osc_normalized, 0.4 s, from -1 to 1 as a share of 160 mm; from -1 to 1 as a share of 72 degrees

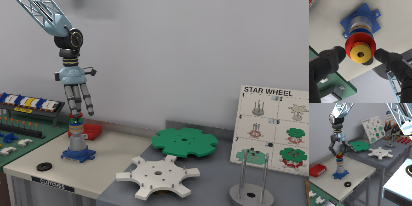R 670 39 219, 1 0 -100, -61 -79 0, 46, tips 0 -36 176, 30 123 158, 0 33 178, -30 125 157. Base. Camera -260 -703 595, 88 37 -29, 39 -92 1

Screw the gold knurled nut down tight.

[0.002, 0.002, 0.000, -0.003, 0.001, 0.567, 0.39, 0.000, 0.000, 0.000, 0.000, 0.005, -0.006, 0.000, 0.000, 0.000, 0.000, 0.000, 0.000, 0.000, 0.000, 0.000]
